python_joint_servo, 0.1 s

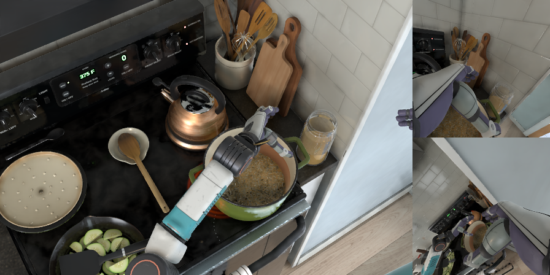R joints 68 36 -22 117 -95 80 -81, 465 -38 414, -17 94 -29, 95 7 -30, 93, tips 15 -10 122, 21 103 119, 4 105 123, -13 105 119, -28 101 98. L joints 56 67 -42 112 75 -46 71, 570 210 233, 20 -76 -61, -97 -23 -3, 93, tips 15 19 117, 21 -113 114, 4 -114 117, -13 -114 114, -28 -110 93. Torso joints 435. Camera -179 405 1330, 55 0 -84, 3 -100 2
right.servo_j([1.188, 0.627, -0.381, 2.035, -1.650, 1.402, -1.406])
right.gripper.move(0.093)
right.move_thumb(0.015, -0.010, 0.122)
right.move_index(0.021, 0.103, 0.119)
right.move_middle(0.004, 0.105, 0.123)
right.move_ring(-0.013, 0.105, 0.119)
right.move_little(-0.028, 0.101, 0.098)
left.servo_j([0.982, 1.170, -0.737, 1.954, 1.315, -0.803, 1.241])
left.gripper.move(0.093)
left.move_thumb(0.015, 0.019, 0.117)
left.move_index(0.021, -0.113, 0.114)
left.move_middle(0.004, -0.114, 0.117)
left.move_ring(-0.013, -0.114, 0.114)
left.move_little(-0.028, -0.110, 0.093)
torso.move(0.435)

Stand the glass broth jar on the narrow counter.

left.servo_j([0.983, 1.169, -0.737, 1.952, 1.316, -0.804, 1.239])
left.move_ring(-0.012, -0.114, 0.114)
left.move_little(-0.028, -0.110, 0.092)
